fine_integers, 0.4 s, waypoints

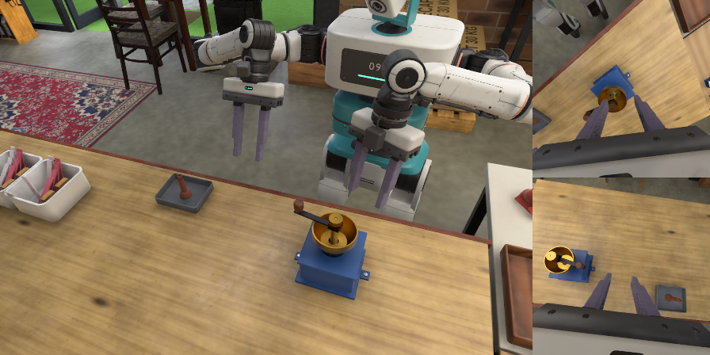R 509 -184 1160, 42 6 -91, 13 -99 0, 46. L 493 100 1141, 19 -5 -98, 33 94 2, 60. Base. Camera 1032 211 1695, -60 -40 -69, -50 86 -7
50870,-18358,116012,-30316,-1894,-6672,4603,49340,10015,114060,5010,28985,-231,5991,0,0,0

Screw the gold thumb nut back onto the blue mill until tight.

50886,-18442,115988,-30348,-1906,-6652,4603,45740,14341,114828,642,27714,-1116,5991,-14,-3,-1
